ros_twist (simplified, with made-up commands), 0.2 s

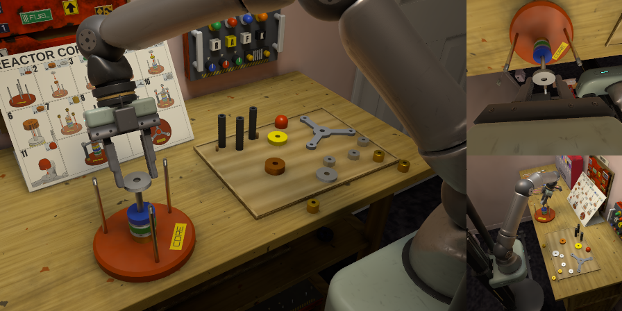R 379 419 1019, -47 3 -88, -6 -100 0, 46. Base. Camera -211 582 1479, 70 -42 -58, -51 -86 1

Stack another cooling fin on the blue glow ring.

twist: {linear: {x: 0.001, y: 0.000, z: -0.039}, angular: {x: 0.00, y: 0.00, z: 0.00}}
gripper: {position: 0.034}
cmd_vel: {linear: {x: 0.000, y: 0.000}, angular: {z: 0.00}}
